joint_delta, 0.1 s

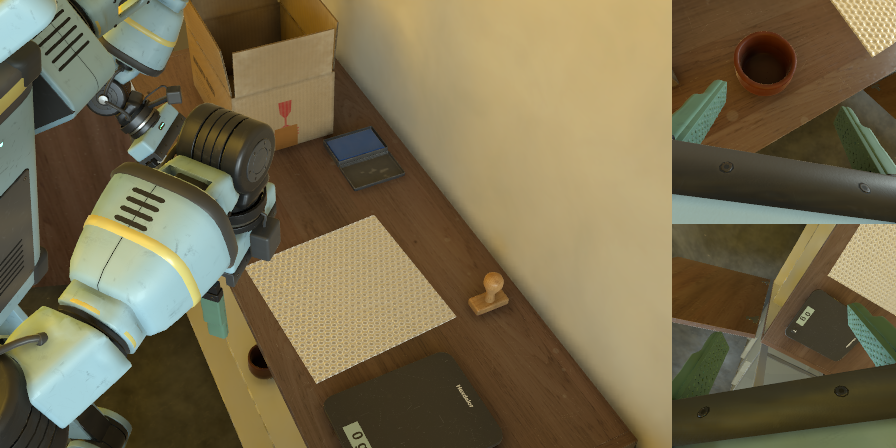R joints 114 1 -80 82 -82 101 -98, 427 64 1143, 0 0 -100, 0 100 0, 110. L joints -41 114 -53 139 -62 -77 154, 147 457 876, 69 6 -72, 9 -100 0, 100. Torso joints 487. Camera 699 -421 1840, -21 64 -73, 94 34 2

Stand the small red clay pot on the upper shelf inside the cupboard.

R501500501501500500501500 L545554521499592554555500
